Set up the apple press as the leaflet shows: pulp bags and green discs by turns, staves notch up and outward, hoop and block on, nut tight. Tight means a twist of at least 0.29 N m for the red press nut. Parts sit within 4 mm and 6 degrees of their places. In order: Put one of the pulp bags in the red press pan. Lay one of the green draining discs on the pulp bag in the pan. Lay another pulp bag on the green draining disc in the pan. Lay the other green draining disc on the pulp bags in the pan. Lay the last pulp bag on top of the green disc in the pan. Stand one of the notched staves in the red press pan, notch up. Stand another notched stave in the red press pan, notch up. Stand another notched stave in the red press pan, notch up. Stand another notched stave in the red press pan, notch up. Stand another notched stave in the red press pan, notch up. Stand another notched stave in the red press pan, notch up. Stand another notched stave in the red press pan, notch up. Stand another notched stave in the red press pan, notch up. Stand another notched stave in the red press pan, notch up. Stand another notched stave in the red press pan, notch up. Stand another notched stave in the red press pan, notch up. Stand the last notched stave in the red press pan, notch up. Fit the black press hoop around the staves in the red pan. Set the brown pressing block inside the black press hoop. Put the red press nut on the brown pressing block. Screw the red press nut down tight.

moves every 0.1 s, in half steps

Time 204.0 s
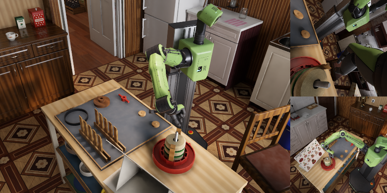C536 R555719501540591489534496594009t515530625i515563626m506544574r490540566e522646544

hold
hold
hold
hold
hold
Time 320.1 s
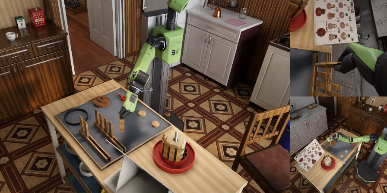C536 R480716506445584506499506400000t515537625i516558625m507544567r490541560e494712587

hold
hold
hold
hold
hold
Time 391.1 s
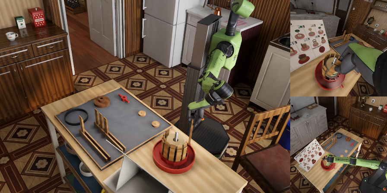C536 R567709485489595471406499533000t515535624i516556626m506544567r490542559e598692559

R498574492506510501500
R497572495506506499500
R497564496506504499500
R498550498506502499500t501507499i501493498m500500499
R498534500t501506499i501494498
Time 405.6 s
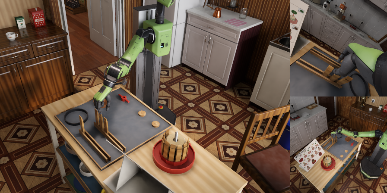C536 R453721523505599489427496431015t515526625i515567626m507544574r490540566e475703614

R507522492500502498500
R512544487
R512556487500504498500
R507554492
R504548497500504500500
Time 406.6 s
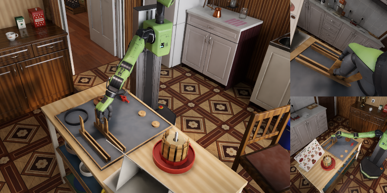C536 R455737521506599489424497435015t515526625i515567626m507544573r490540566e477709615

Rt500507500i500493500
Rt500507500i500492500
Rt500506499i501492499
Rt500506500i501492500
Rt500505500i501493500
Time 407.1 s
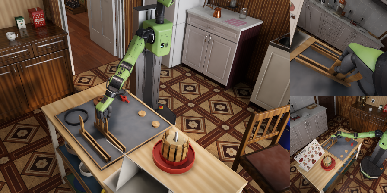C536 R455737521506599489424497435000t515535625i516557627m507543573r490540566e477709615

Rt500501500i501497499
Rt500505498i501493497m499500500r500500499
R500502500t501510496i502489495m500500497r500500497
Rt502512495i502488495
Rt501513496i502488496m500500497r500500497
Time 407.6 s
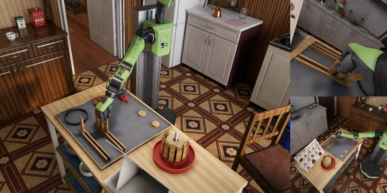C536 R455737521506599489424497435000t515535624i516555625m507544571r490540563e477709615

Rm500500497r500500497
Rt501509498i501491498m500500497
Rt501506498i501494498m500500497r500500497
Rm500500497r500501498
hold
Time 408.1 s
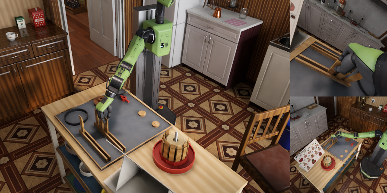C536 R455737521506599489424497435000t515535624i516556626m506544566r490541559e477709615

Rr500502500
R500492502
R500480502500498500500m500500501
R500466500
R500458500498496500500
R500460500
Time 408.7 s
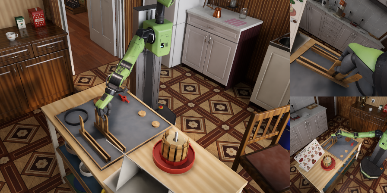C536 R455731521506599488425496433000t515535624i516556626m506544567r490542559e476707614

R500470500500498498500
R500484500
R502494500500498500500
hold
hold
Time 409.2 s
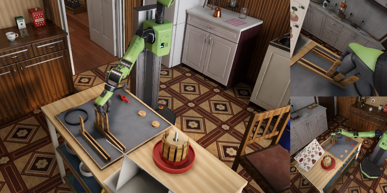C536 R455727521506599488427497432000t515535624i516556626m506544567r490542559e477704614

hold
R500476502500498500500
R502450502500494500500
R501422506498490498500
R502410508498486498500
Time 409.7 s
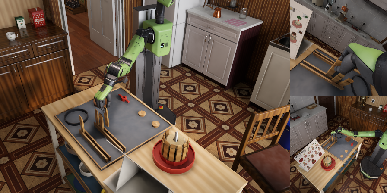C536 R456716521508599488430496429000t515535624i516556626m506544567r490542559e477700613

R500406510498484498500
R499410513498486498500
R497426515498488500500t502506498
R497446513498490500500
R497472507
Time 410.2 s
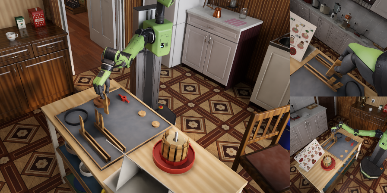C536 R455698524509599487438495421000t516535624i516556626m506544567r490542559e476690612

hold
hold
hold
hold
B500500503
B500500513
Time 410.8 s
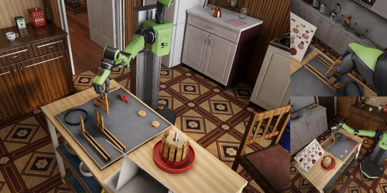C536 R455697524510599487439495421000t516535624i516556626m506544567r490542559e476689612

B500500529
R506498499 B500500544
B500500556
R506500501 B500500566
R504500501 B500500573
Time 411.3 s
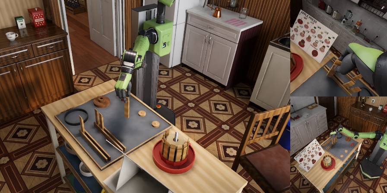C536 R485696516512599488450495413000t516535624i516556626m506544567r490542559e496689605

B500500575
B500500575
B500500572
B500500565
B500500555
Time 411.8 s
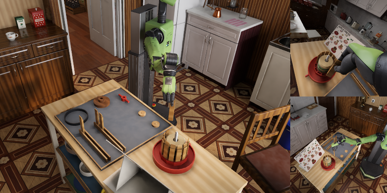C536 R548697513514599492477495403000t516535624i516556626m506544567r490542559e530690601

B500500543
R496498499 B500500529
B501500514
R493498497 B506500505
B517500505
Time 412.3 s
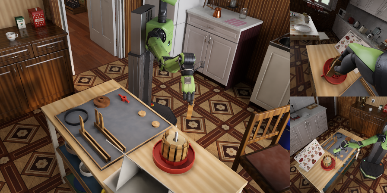C536 R568696515515599493486495401000t516535624i516556626m506544567r490542559e543690601

B532500511
B545501518
B555501523
R509502502 B561501524
B563501523
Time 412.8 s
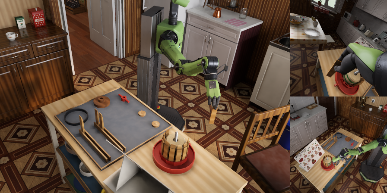C536 R602697507515599494492495400000t516535624i516556626m506544567r490542559e572689592

Rt500506499 B561501523
B555501522
B546501518
R494496501 B535501513
B520500506
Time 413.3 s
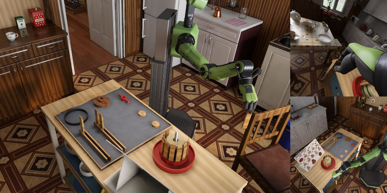C536 R643697501515599495499496400000t516535625i516556626m506544567r490542559e605690583

hold
hold
hold
hold
hold
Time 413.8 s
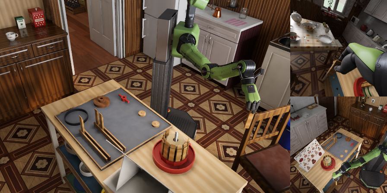C536 R643696501516599495500495400000t516535625i516556626m506544567r490542559e607689583

hold
hold
hold
hold
hold
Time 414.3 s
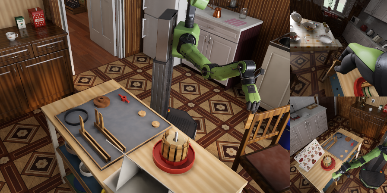C536 R644696501516599495500495400000t516535625i516556626m506544567r490542559e607689583

R483514497504510499500
R466530493508520498500
R450542488510528498500
R442548486510534498500
R436548487510536498500
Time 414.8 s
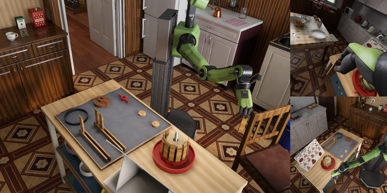C536 R636703499517599498484501401000t516535625i516556626m506544567r490542559e602693581

R434544489510538498500
R431540492508538498500
R431538492506538501500
R431536492504538501500
R429532494502538502500
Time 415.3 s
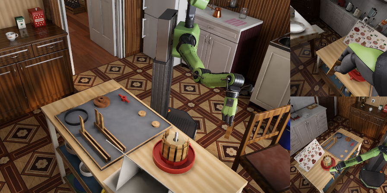C536 R617715495518598499449508414000t516535625i516556626m506544567r490542559e594697580

R430528496502538502500
R428524497500538502500
R426522497498538502500
R428518499496538503500
R429514501496538503500
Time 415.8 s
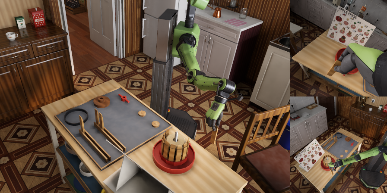C536 R598722494515599493423507437000t516535625i516556626m506544567r490542559e585699579

R427512501495538503500
R427508503493538506500
R427504503493538506500
R429500504491536506500
R431496504491534506500
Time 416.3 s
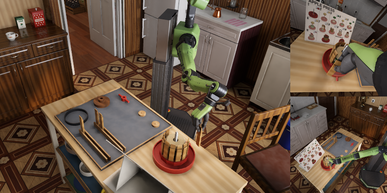C536 R579723494507598482406501466000t516535625i516556626m506544567r490542559e577699578

R442496506491530504500
R452494506493526504500
R468496505495518503500
R480496504496510503500
R492498502498504502500
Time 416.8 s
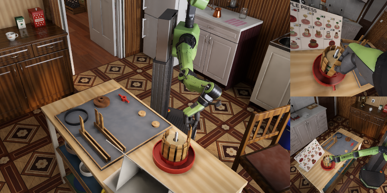C536 R567722494500597475401497486000t516535625i516556626m506544567r490542559e572698579

hold
hold
hold
hold
R498506498496504499500
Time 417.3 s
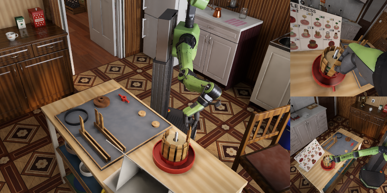C536 R567722494500597475401496486000t516535625i516556626m506544567r490542559e572699579

R497514495494508499500
R494520493494508499500
R492520493496506499500
R493516495498504500500
R496510499
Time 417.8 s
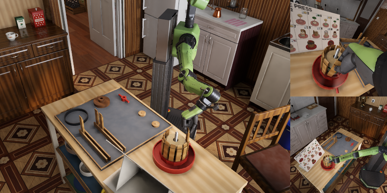C536 R565727492498596471400496492000t516535625i516556626m506544567r490542559e572700579

hold
R500502500
hold
hold
hold
R511490504500496500500
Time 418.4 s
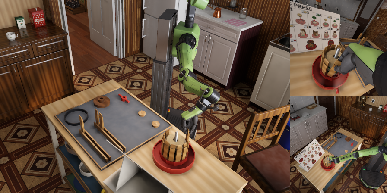C536 R565727492498596471400496492000t516535625i516556626m506544567r490542559e573700579

R524482505500494500500
R530478506500492500500
R526478505500492500500
R519482504500494500500t499507498
R513488503500496500500
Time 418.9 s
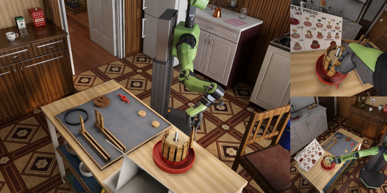C536 R571722494500596471401496485000t515535624i516556626m506544567r490542559e573700579

R509494502
hold
hold
hold
R512494500500496498500
R524492499499492496500
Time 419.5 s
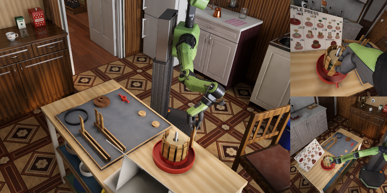C536 R573722494501596471401496484000t514535624i516556626m506544567r490542559e574700579

R531490500497492496500
R527492501497494496500t502506498
R516494501
hold
hold
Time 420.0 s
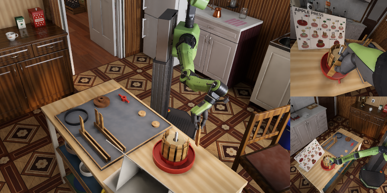C536 R578720494505595470402498480000t515535624i516556626m506544567r490542559e575701579

hold
B496500500
B488500500
B480500500
B481500498
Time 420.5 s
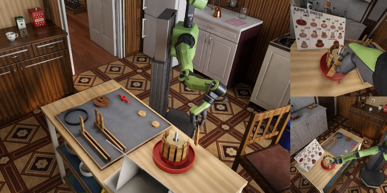C536 R575720495505595470402498479000t515535624i516556626m506544567r490542559e572701580

hold
hold
hold
hold
hold
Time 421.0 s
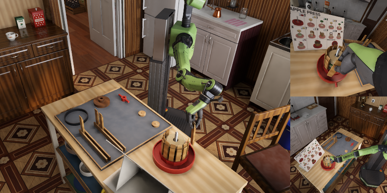C536 R572720496505595470402498480000t515535624i516556626m506544567r490542559e569701581

hold
hold
hold
hold
hold
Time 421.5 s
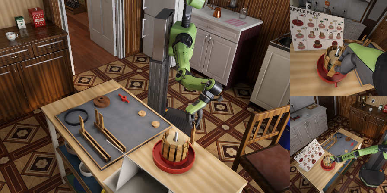C536 R572720496505595470402498480000t515535624i516556626m506544567r490542559e569701581

hold
hold
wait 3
R483508495498508498500
R465518489496514499500
R461526488496516499500
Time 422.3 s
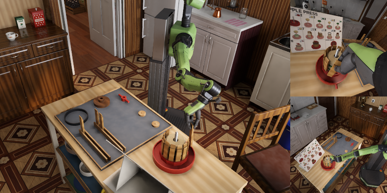C536 R568722495504595468401499484000t515535624i516556626m506544567r490542559e568700581

R471530490498512498500
R483524495
R491514498
R498506500
R500502500500500500500
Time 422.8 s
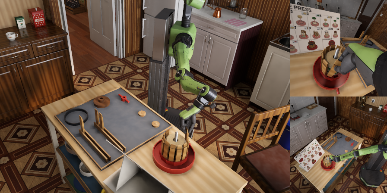C536 R564727493503594467401499490000t515535624i516556626m506544567r490542559e568700581

hold
hold
hold
R502500502500500502500
R504502501499498504500
R504508501
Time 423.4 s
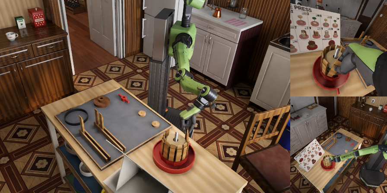C536 R564727493502594467401498490000t515535624i516556626m506544567r490542559e568701581

R502510502500498502500
R501508504502500502500
R499502506502500502500
R501500506
R503500504
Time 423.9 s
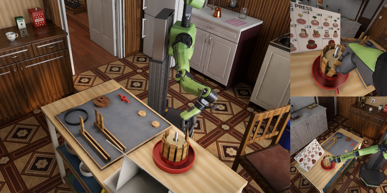C536 R564729494500595468401496489000t515535624i516556626m506544567r490542559e568702581

R505504503500500500500
R502506502
R501506496498500500500
R500504490494500499500
R501504485492500500500
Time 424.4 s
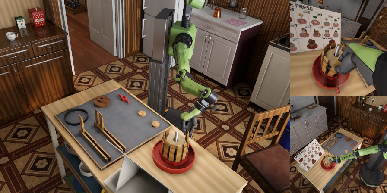C536 R565730493500595468401496489000t515535624i516556626m506544567r490542559e568703581

R503506487492500500500
R504508489492500500500
R502506491494500499500
R501502494
hold
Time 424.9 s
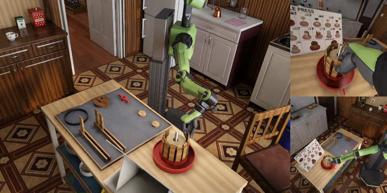C536 R565732490501592461401496489000t515535624i516556626m506544567r490542559e568704582

hold
R500502500
R500506500t501505499i501495499
Rt500502500i500498500
Rt500499500i500501500
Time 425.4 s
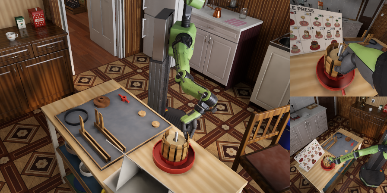C536 R565733490501592461401496489000t515535624i516556626m506544567r490542559e569704582

Rt500498500i500502500
Rt500497499i500503499
Rt500496500i499504500
Rt500496500i499507499m500500502r500499503
Rm500501504r500499505
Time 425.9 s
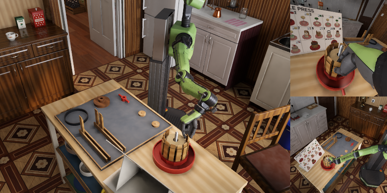C536 R565733490501592461401496489008t515530624i516562625m507544568r490541561e569704582

Rt500499500r500499505
Rm500501503
R500496502m500500502r500499502
R500482502m500500502
R500468500498498500500
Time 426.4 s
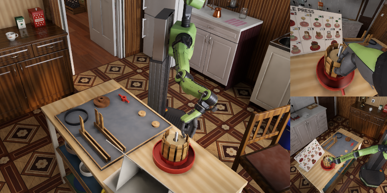C536 R565731490501592461401496489011t515529624i515565625m507545572r490540566e568703582

R500462500498496500500m500500502
R500466500500496500500
R500478500m500499501
hold
R500498500500500500500
hold
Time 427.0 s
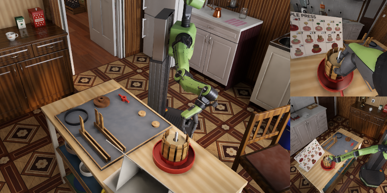C536 R565725490502592460401496486010t515529624i515565625m507544574r490540566e567701581

R502496502500498500500t500497500i500503500
R515484501504490499500
R529474502508480498500
R547480502510472500500
R560494502512466500500
